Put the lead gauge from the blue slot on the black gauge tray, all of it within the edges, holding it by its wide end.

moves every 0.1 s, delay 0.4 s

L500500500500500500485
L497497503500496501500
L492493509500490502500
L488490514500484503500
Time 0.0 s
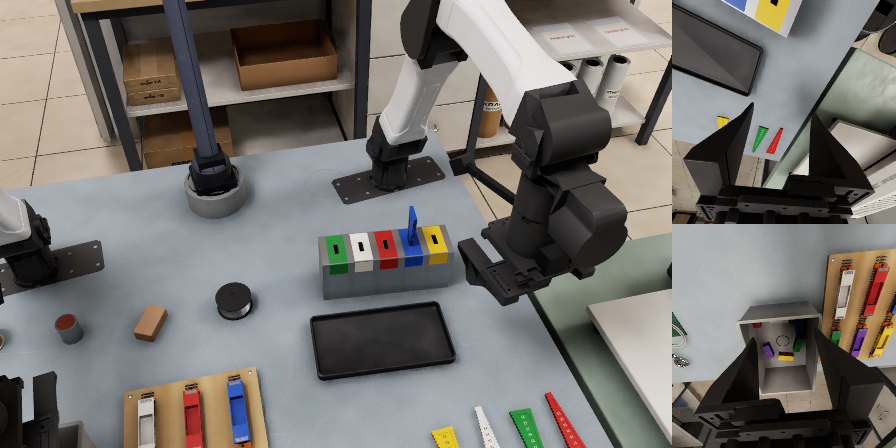C545 R417654329501600501593499536075 L553654384498600503593501536075

L486488518500481503500
L486486519500479503500
L485487519500479503500
L486488518500478504500
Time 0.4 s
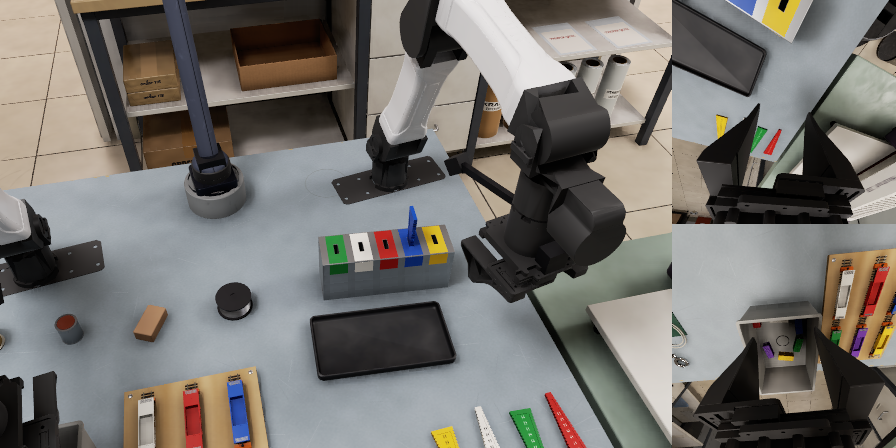C545 R417654329501600501593499536075 L551653385496600503590502543060

L485489519501478504500
L485489518501478504500
L483488518501478504500
L482488518500478503500
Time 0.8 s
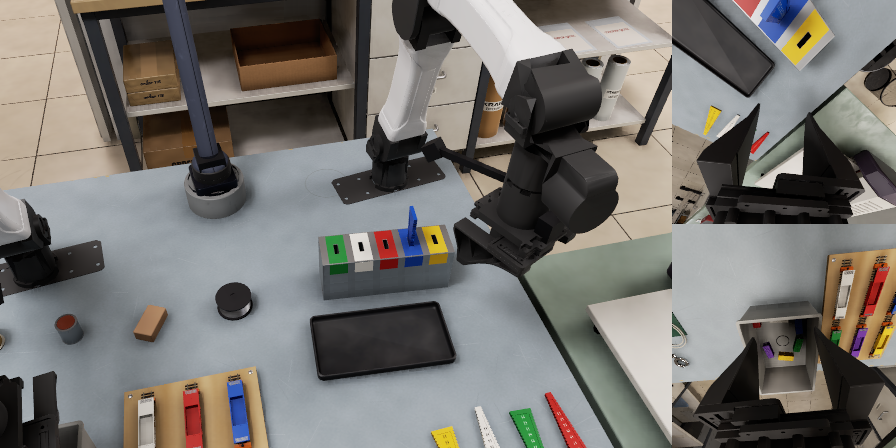C545 R417654329501600501593499536075 L547650391493600501575505566060

L481489518500478503500
L481489519500479504500
L481490519500478504500
L482491518500478504500
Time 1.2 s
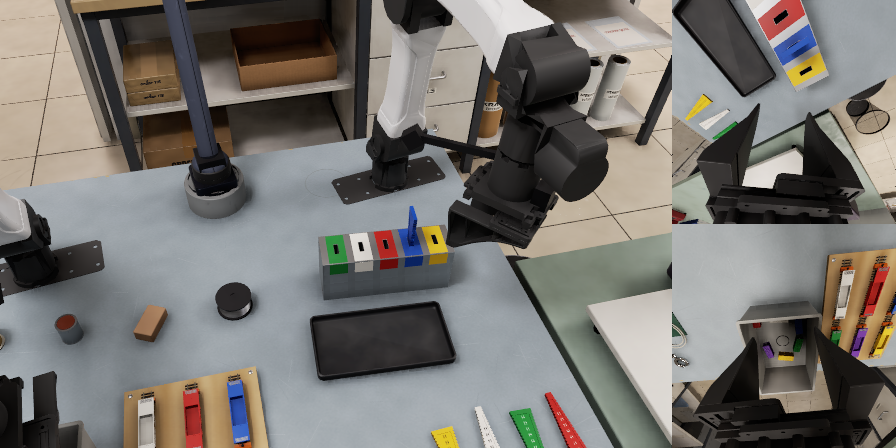C545 R417654329501600501593499536075 L541646396489599500553506584060

L483492516501478505500
L485493514502478505500
L487495512502479504500
L490496510502481504500
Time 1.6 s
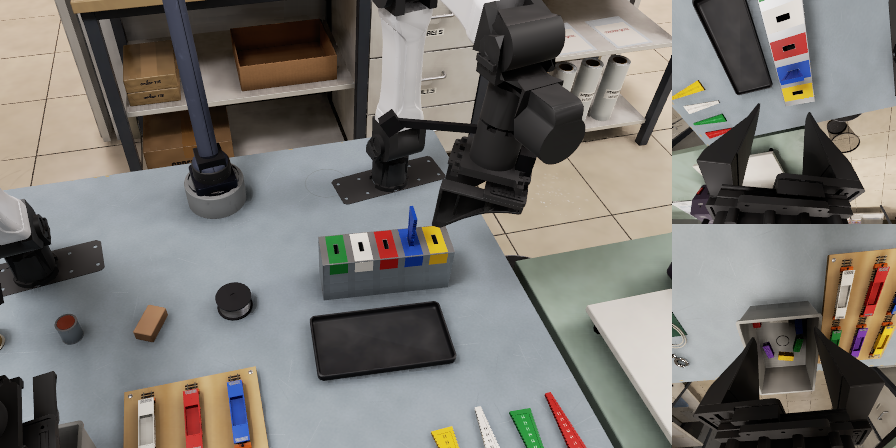C545 R417654329501600501593499536075 L535643402487599495527509596060

L493498507502483504500
L496499504501488503500
L497500504501493502500
L497499503
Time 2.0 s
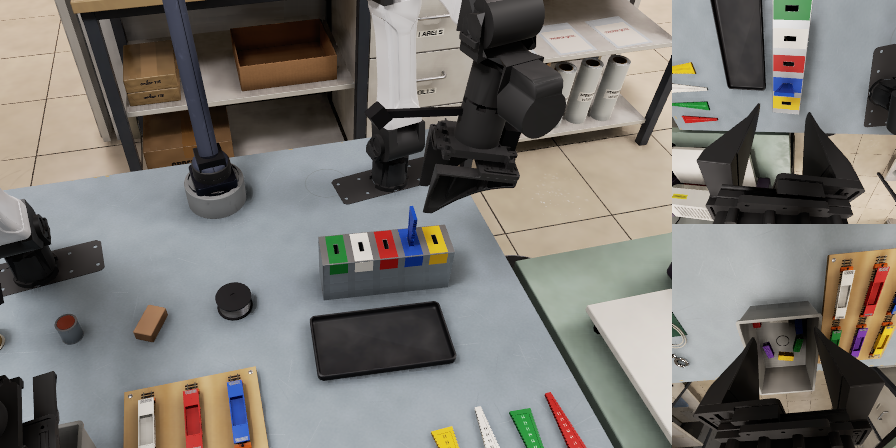C545 R417654329501600501593499536075 L530641406484598492499508600060

hold
L498499502500499502488
L497505499502499502500
L495516495504500503500
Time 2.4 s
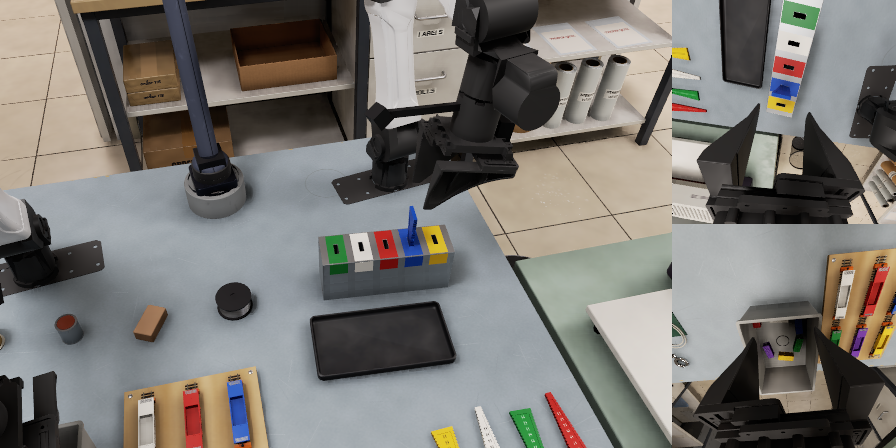C545 R417654329501600501593499536075 L530641407483598491486507599060

L494524492507501504500
L493528493508501504500
L494523494507500504500
L496516496
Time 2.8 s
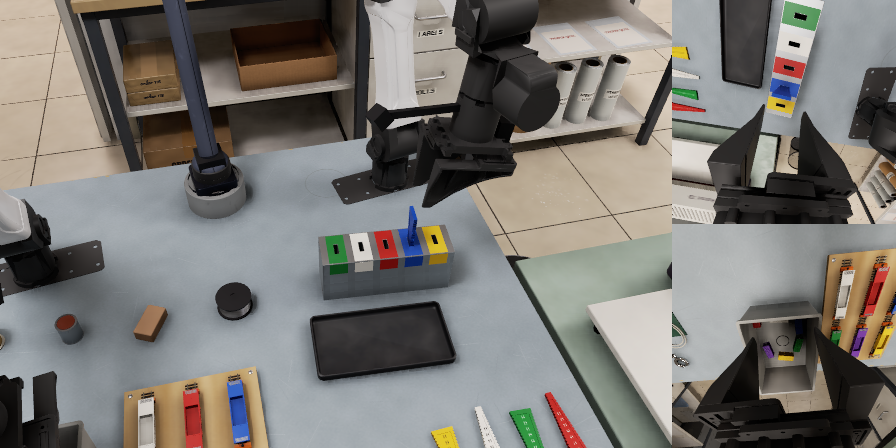C545 R417654329501600501593499536075 L529641406483598492486506599048

L497509496502500502500
hold
hold
L498503499501499501500
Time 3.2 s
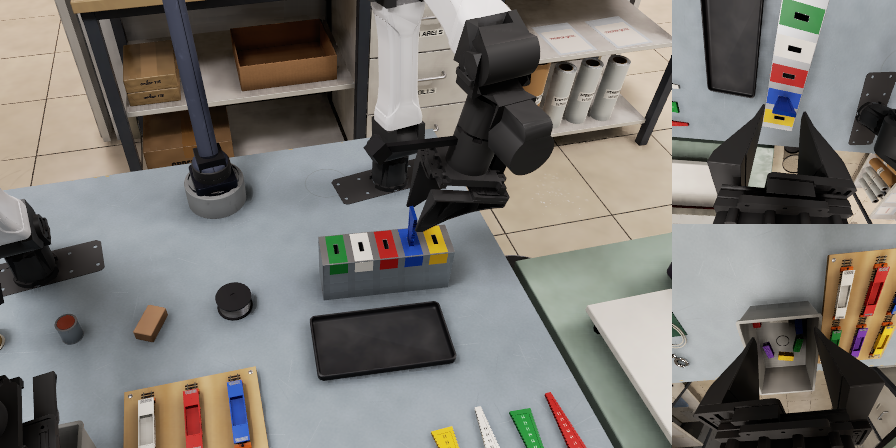C545 R417654329501600501593499536075 L528650404479598501487496599048

hold
L498503499501500501465
hold
hold
L499502497
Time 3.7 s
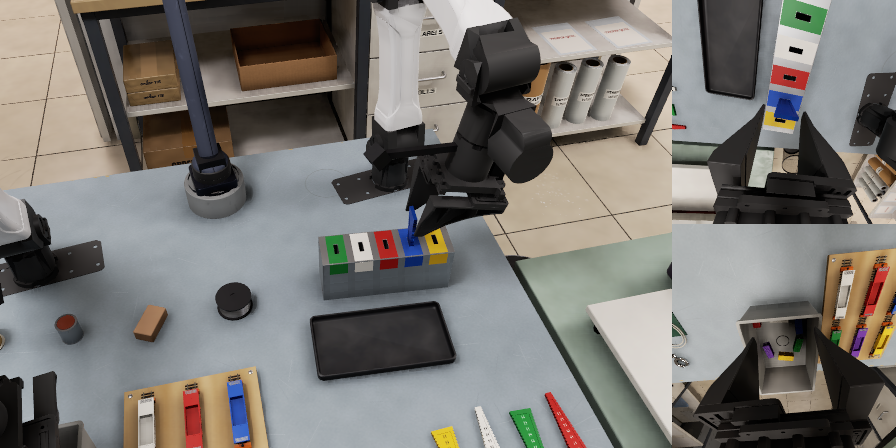C545 R417654329501600501593499536075 L527651404478598502487495599048

hold
L501503493496500500500
L505505487491500497500
L508506481485500495500
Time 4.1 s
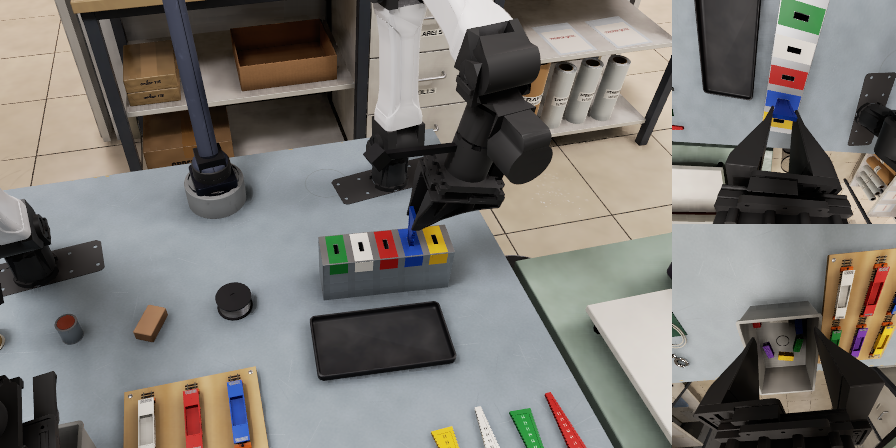C545 R417654329501600501593499536075 L527651404478598503487494599026

L512506474481501493500
L516505469478501492500
L520503463476501490500
L522503461476501489500
L521502461
L521501461480501490500
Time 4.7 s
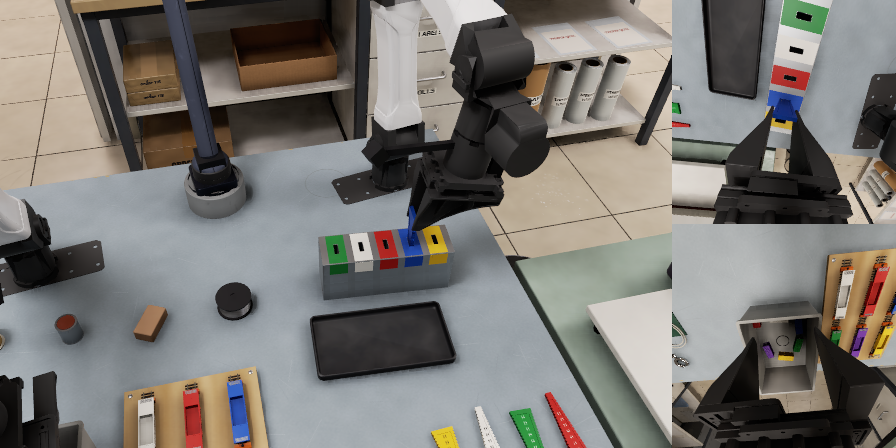C545 R417654329501600501593499536075 L528651404480598496487501599027

hold
hold
hold
L521501462480501490500
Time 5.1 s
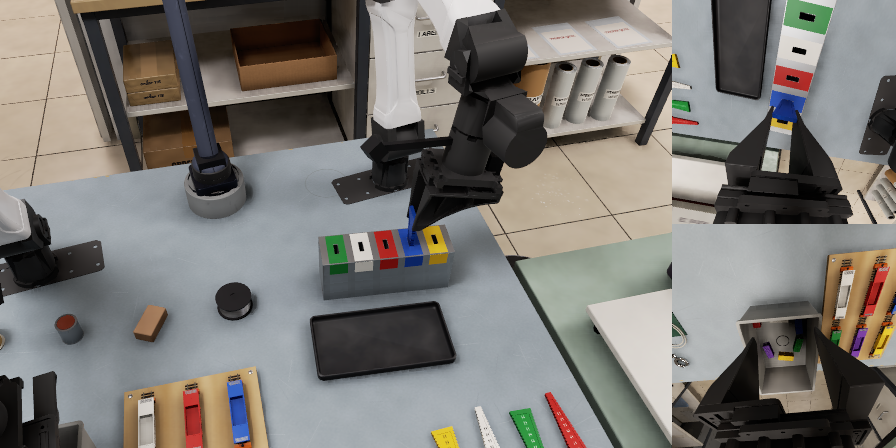C545 R417654329501600501593499536075 L528652404481598490487508599027

hold
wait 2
L520501462
hold
L520501462480501489500
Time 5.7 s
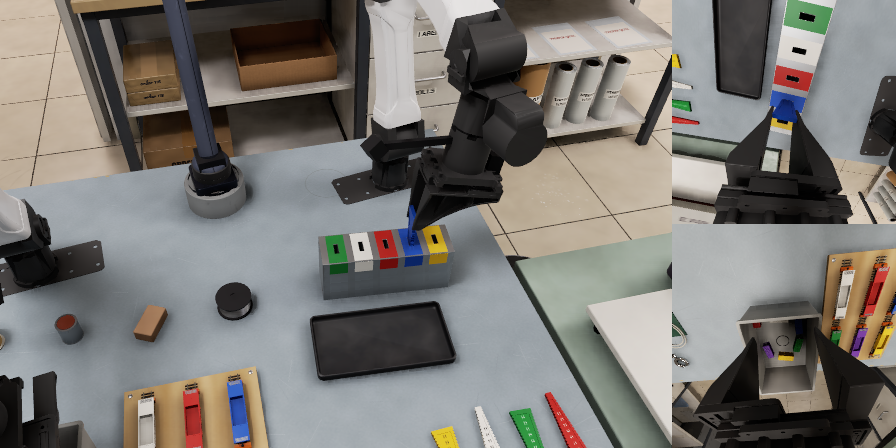C545 R417654329501600501593499536075 L528652404481597488486509599027

L521501462
L521501462481501490500
hold
L521501462
hold
L521501463481502490500
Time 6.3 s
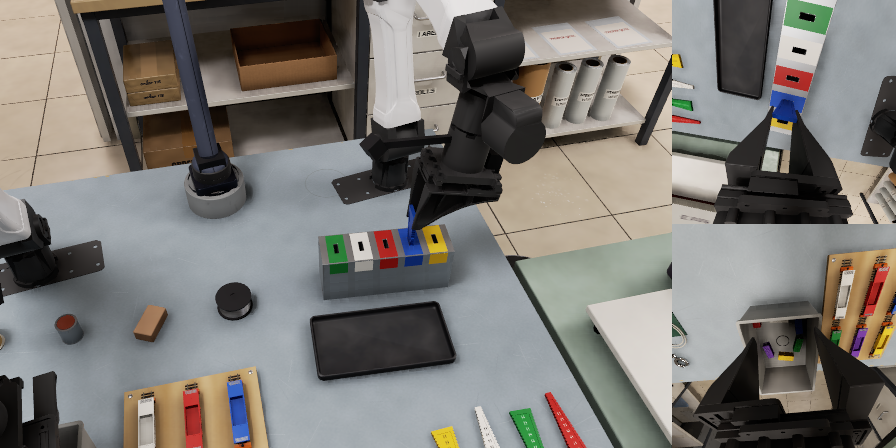C545 R417654329501600501593499536075 L528652404482598487487510599027

hold
L519504468486501491500
L516507477494501492500
L513510485501501494500
L511512495508500495500
L509513504513500496500
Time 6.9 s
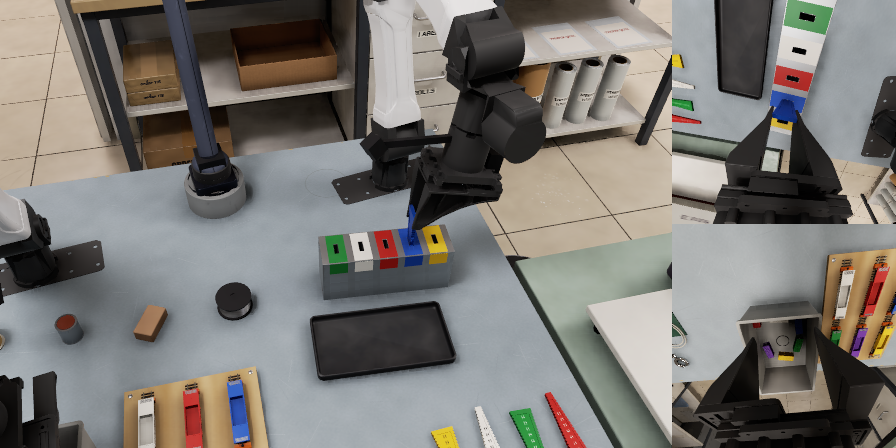C545 R417654329501600501593499536075 L528652404481597487486511598027

L507513512518500497500
L505512521522500498500
L503511529526501498500
L501509528524501498500
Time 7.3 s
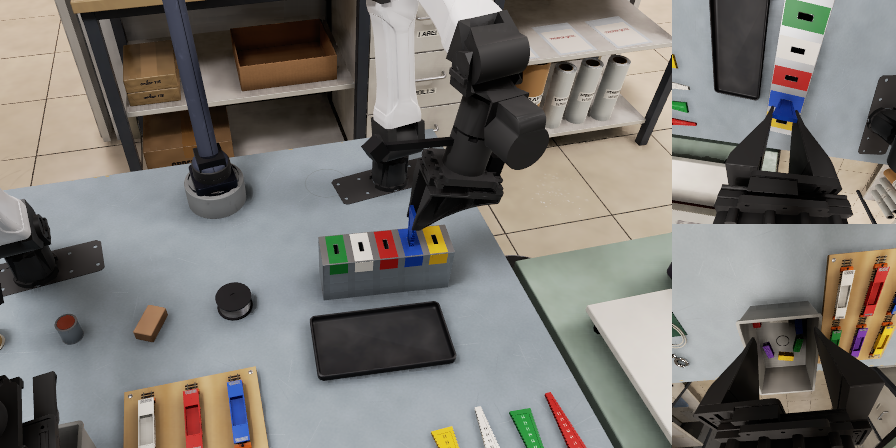C545 R417654329501600501593499536075 L528652404480598493487505599026

L499505522518501499500
L499501516511500499500
L498498511505500499500
L498494506499500499500
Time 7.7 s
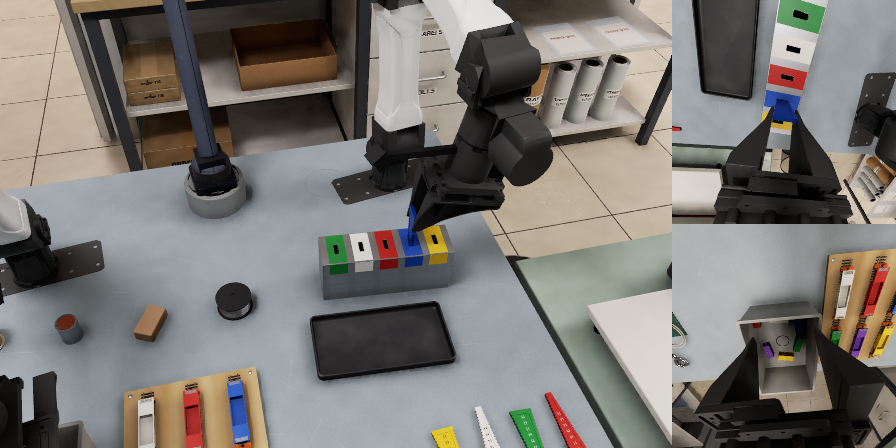C545 R417654329501600501593499536075 L527652405478597506487491599026

L499491500494500499500
L499486494488500499500
L498480489484500499500
L498477488483500500500
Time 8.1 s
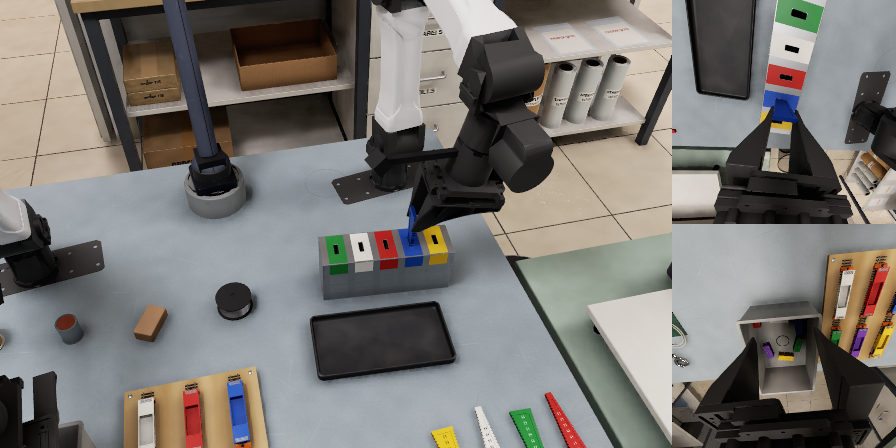C545 R417654329501600501593499536075 L527652405477597508487489599026

L497475490
L497474491486500501500
hold
hold
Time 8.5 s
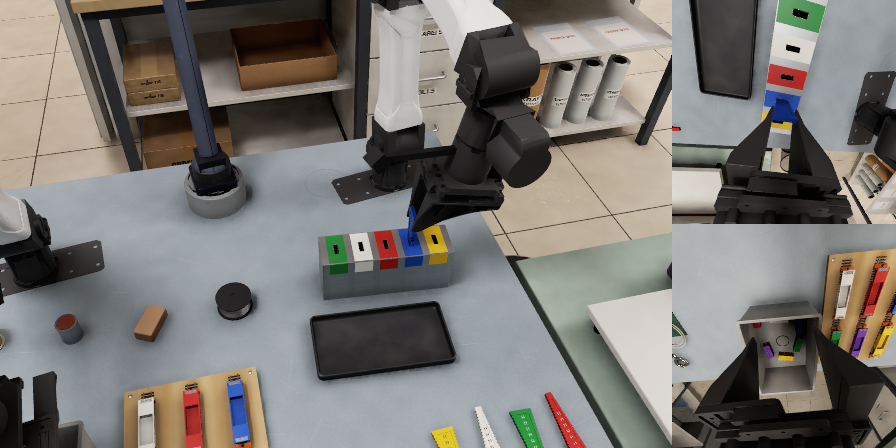C545 R417654329501600501593499536075 L528652405479598503487494599026

hold
L500482481481501500500
L506490473476501497500
L512496466473501494500
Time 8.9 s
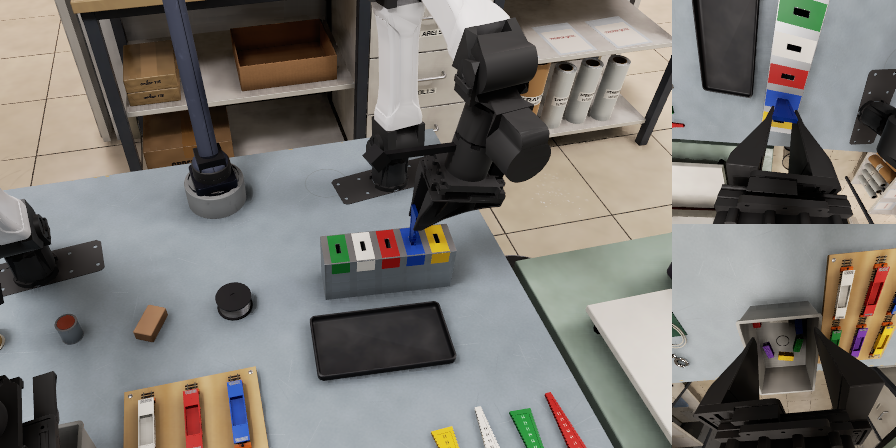C545 R417654329501600501593499536075 L528652405481598501487496599026

L518500460473501493500
L520501459476501493500
L520501460478500493500
hold
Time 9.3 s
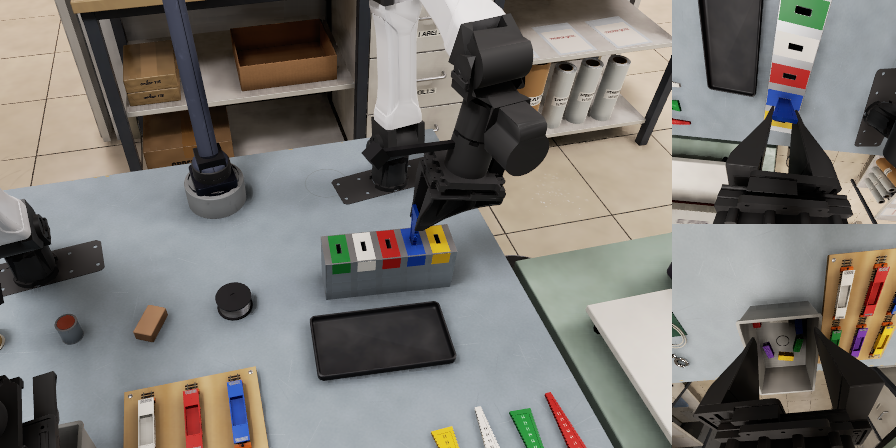C545 R417654329501600501593499536075 L529652405483598495488503599026

L519500460480499491500
L520500461
L519501462482499491500
L517504470488499493500
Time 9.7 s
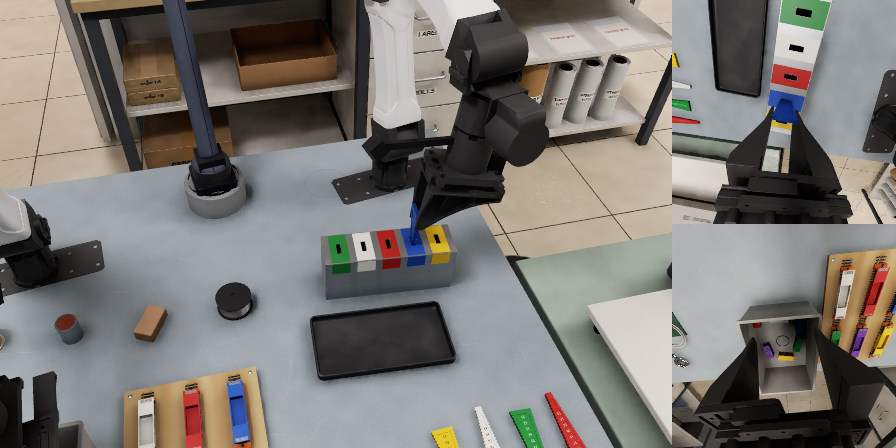C545 R417654329501600501593499536075 L529653405482598488489510599026

L514507479496499495500
L511510488504499496500
L509512498510498497500
L507512507515498497500
L505512516520499498500
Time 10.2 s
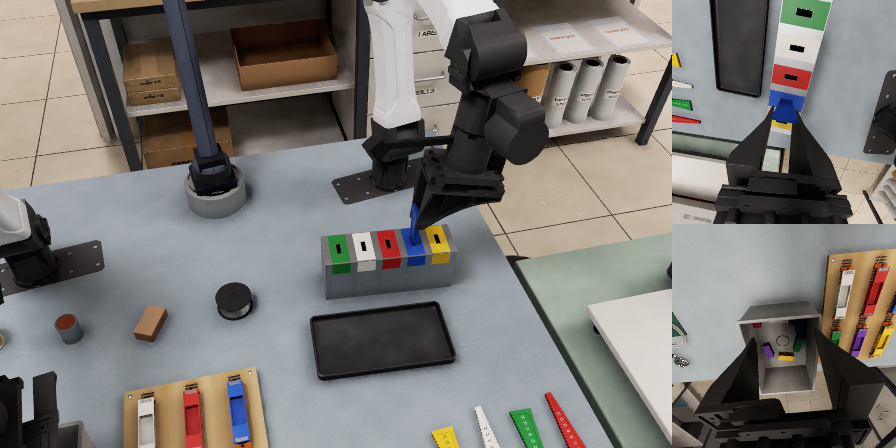C545 R417654329501600501593499536075 L529653405482598488488510599026

L503511525525500499500
L501510531527500499500
L499507529523500499500
L497503523517500500500
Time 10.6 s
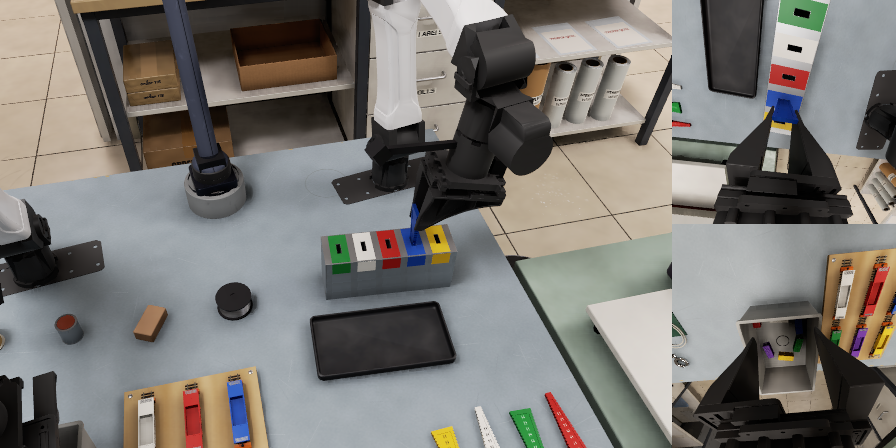C545 R417654329501600501593499536075 L529653405480598497488500599026

L497500518510500500500
L497497512504500500500
L498493506498500500500
L498489500493500499500
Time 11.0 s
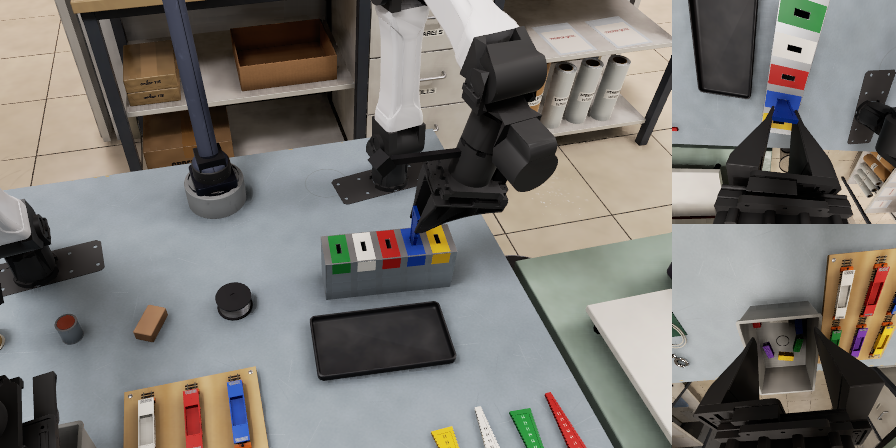C545 R417654329501600501593499536075 L528652405478597507487490599026

L498484495487500499500
L499480490483500499500
L498482491485500500500
L498489491
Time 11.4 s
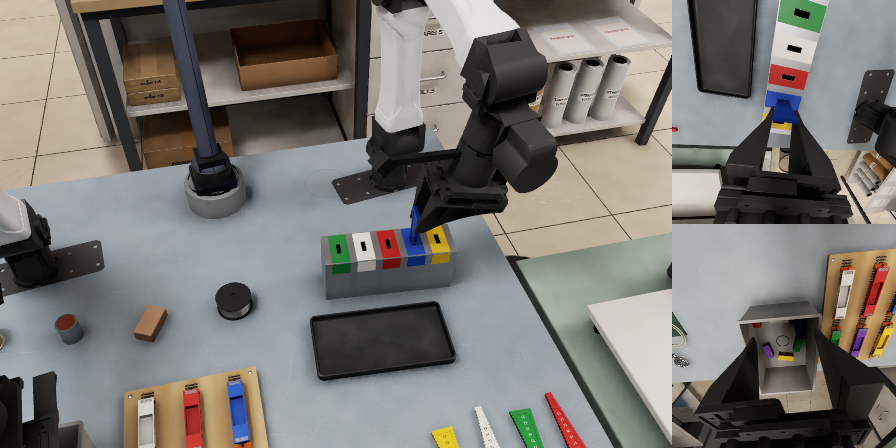C545 R417654329501600501593499536075 L529652405478597506487491599026

hold
hold
L498486499492500502500
L497478509490501502500
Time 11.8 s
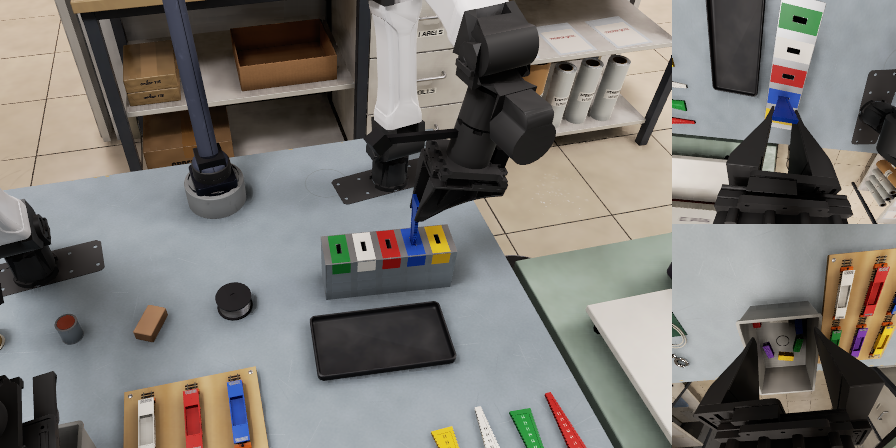C545 R417654329501600501593499536075 L528648405480598496488502599026

L496473518486501502500
L495473521483500501500
L495477521484499498500
L496482519490499494500
L498487506499501491500
